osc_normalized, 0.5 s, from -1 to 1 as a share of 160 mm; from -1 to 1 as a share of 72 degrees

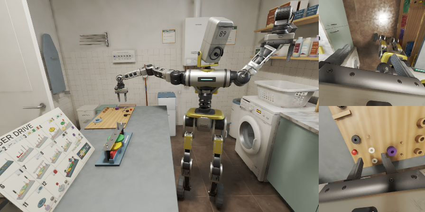R -10 -748 110, 0 1 -100, 27 -96 0, 49. L 229 332 466, 0 0 -100, 0 -100 0, 110. Base. Camera 1208 17 507, -90 -30 -32, -30 95 -3

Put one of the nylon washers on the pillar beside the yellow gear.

[-0.039, 0.011, -0.289, 0.000, 0.000, 0.000, 0.11, 0.000, 0.000, 0.000, 0.000, 0.000, 0.000, -1.00, 0.000, 0.000, 0.000]
